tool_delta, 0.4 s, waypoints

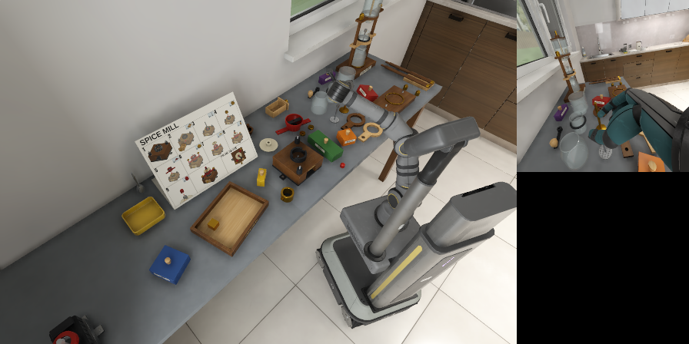R 321 769 1056, -27 61 74, 95 3 32, 15, tips 12 20 103, 14 58 106, 5 37 59. Base. Camera 1856, -1 79 62, 100 1 0

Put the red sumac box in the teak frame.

R488658567510500511505t500497501i498503500m500500503
